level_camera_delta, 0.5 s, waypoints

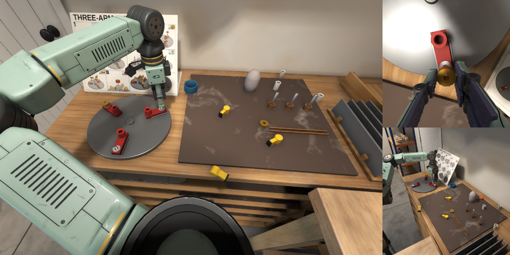R -113 400 459, 0 100 0, -25 0 97, 28. Camera 1338, 0 78 63, 100 0 0

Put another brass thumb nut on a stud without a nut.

R499516499500500500492
